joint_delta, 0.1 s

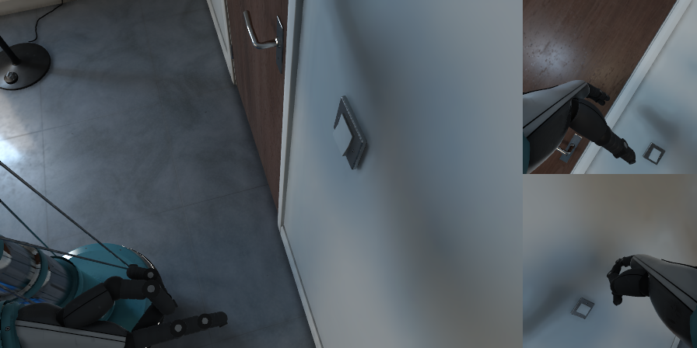R joints -4 18 7 141 14 -60 106, 455 -259 1324, 77 63 -12, 59 -77 -24, 0, tips 32 83 87, 24 131 110, 5 33 94. L joints -5 35 3 123 45 -18 67, 479 243 1320, 57 -81 -12, -81 -52 -28, 96, tips 15 12 123, 21 -106 124, 4 -106 125. Torso joints 563. Camera 531 -396 1741, 10 44 -89, 96 -27 -2

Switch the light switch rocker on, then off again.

R515477456459468534484500t500500500i500502498m501495487
